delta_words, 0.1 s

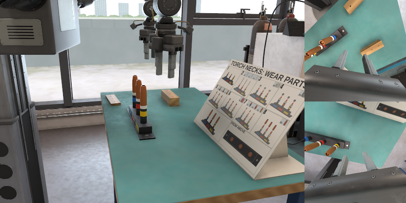R 43 163 799, 0 100 0, 65 0 -76, 46. L -8 162 1182, 0 100 0, 55 0 83, 46. Base. Camera 414, 0 31 95, 100 -1 0

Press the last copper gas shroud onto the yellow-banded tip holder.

R right 11 up 1 near 13 tipaway 0 L right 0 B500500500
